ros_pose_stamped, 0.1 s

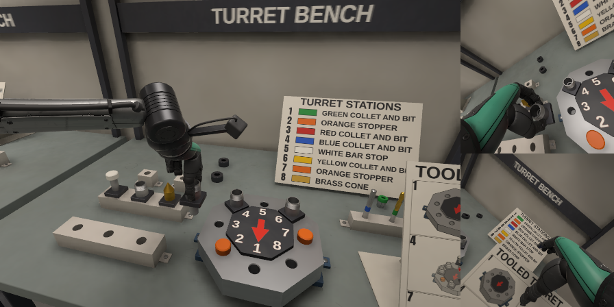R 459 -405 305, 42 0 -91, 91 -1 42, 96, tips 15 -12 123, 21 106 124, 4 106 125, -13 107 122, -28 104 102. L 583 68 158, -1 0 -100, -100 -1 1, 25, tips 15 -26 124, 24 -67 125, 6 -66 125, -10 -43 56, -22 -42 51. Base. Head -1 15. Camera 186 -2 440, 89 -2 -45, -2 -100 0
right_pose: {position: {x: 0.4591, y: -0.4047, z: 0.3053}, orientation: {x: 0.693, y: 0.688, z: 0.152, w: 0.153}}
right_gripper: {position: 0.0960}
right_thumb: {thumb_x: 0.0150, thumb_y: -0.0120, thumb_z: 0.1231}
right_index: {index_x: 0.0211, index_y: 0.1056, index_z: 0.1242}
right_middle: {middle_x: 0.0040, middle_y: 0.1063, middle_z: 0.1253}
right_ring: {ring_x: -0.0125, ring_y: 0.1067, ring_z: 0.1216}
right_little: {little_x: -0.0281, little_y: 0.1044, little_z: 0.1022}
left_pose: {position: {x: 0.5826, y: 0.0679, z: 0.1577}, orientation: {x: 0.710, y: -0.705, z: -0.005, w: 0.003}}
left_gripper: {position: 0.0254}
left_thumb: {thumb_x: 0.0152, thumb_y: -0.0262, thumb_z: 0.1242}
left_index: {index_x: 0.0239, index_y: -0.0673, index_z: 0.1251}
left_middle: {middle_x: 0.0060, middle_y: -0.0659, middle_z: 0.1251}
left_ring: {ring_x: -0.0101, ring_y: -0.0432, ring_z: 0.0558}
left_little: {little_x: -0.0218, little_y: -0.0417, little_z: 0.0510}
base: {forward: 0.0000, left: 0.0000, turn_left: 0.000}
head: {pan: -0.024, tilt: 0.262}

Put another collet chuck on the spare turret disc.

right_pose: {position: {x: 0.4585, y: -0.4047, z: 0.3057}, orientation: {x: 0.693, y: 0.688, z: 0.153, w: 0.153}}
left_pose: {position: {x: 0.5809, y: 0.0248, z: 0.1523}, orientation: {x: 0.709, y: -0.705, z: -0.003, w: 0.003}}
left_gripper: {position: 0.0108}
left_thumb: {thumb_x: 0.0172, thumb_y: -0.0498, thumb_z: 0.1170}
left_index: {index_x: 0.0220, index_y: -0.0557, index_z: 0.1219}
left_middle: {middle_x: 0.0058, middle_y: -0.0535, middle_z: 0.1202}
left_ring: {ring_x: -0.0103, ring_y: -0.0435, ring_z: 0.0556}
left_little: {little_x: -0.0214, little_y: -0.0416, little_z: 0.0510}
